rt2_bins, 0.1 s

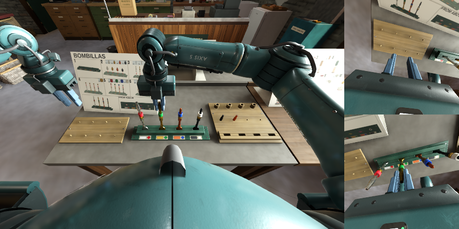R 407 47 180, 0 0 -100, 0 -100 0, 12. L 421 378 190, 0 0 -100, 1 -100 0, 30. Base. Head 0 50. Camera 106 0 493, 64 0 -77, 0 -100 0

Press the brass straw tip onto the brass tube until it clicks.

0 128 128 128 128 128 128 196 128 128 128 128 128 128 185 128 128 128 128 128
